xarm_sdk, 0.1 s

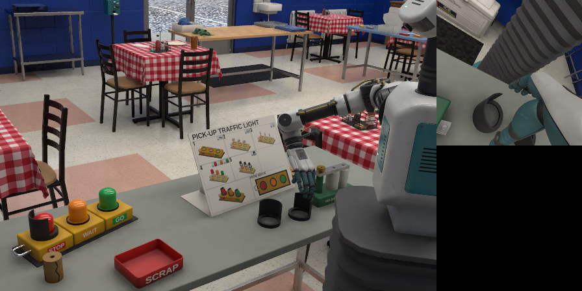R 216 -507 109, 1 -1 -100, -56 83 -1, 96, tips 15 -9 124, 21 102 125, 4 103 126, -12 104 122, -28 102 103. Base. Camera 269 1050 854, 15 -92 -37, -98 -18 4
arm.set_servo_cartesian([215.8, -506.8, 109.0, -179.3, 0.4, -146.0])
arm.set_gripper_position(850)
arm.move_thumb(14.7, -9.5, 123.8)
arm.move_index(20.8, 102.0, 125.5)
arm.move_middle(4.1, 103.3, 125.5)
arm.move_ring(-12.4, 104.1, 121.9)
arm.move_little(-28.0, 102.5, 103.3)
base.move(0.0, 0.0, 0.0)

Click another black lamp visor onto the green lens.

arm.set_servo_cartesian([210.6, -505.3, 107.9, -180.3, 0.2, -144.8])
arm.move_thumb(14.9, -9.9, 124.2)
arm.move_index(20.8, 103.5, 125.8)
arm.move_middle(4.1, 103.5, 125.5)
arm.move_ring(-12.5, 104.2, 121.9)
arm.move_little(-27.6, 102.5, 103.9)
